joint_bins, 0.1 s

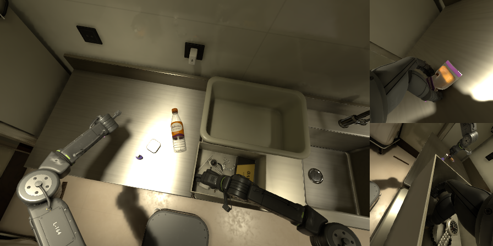R joints 86 51 -101 124 80 -43 0, 409 -65 837, 0 0 -100, 27 96 0, 58, tips 13 4 104, 20 74 105, 5 74 105, -9 34 54, -18 32 49. L joints 98 52 -123 75 65 -75 110, 576 471 814, -1 0 -100, -20 -98 0, 51, tips 12 -8 105, 20 -71 105, 5 -70 105, -8 -34 55, -18 -33 50. Torso joints 631. Base. Camera 333 52 1666, 38 2 -92, 17 -98 5

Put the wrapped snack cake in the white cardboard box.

134 129 133 130 136 122 128 185 128 128 128 128 128 128 128 128 128 128 128 128 128 128 128 128 128 128 128 128 128 128 96 128 127 128 128 130 128 128 129 128 128 128 128 128 128 128 128 128 128 128
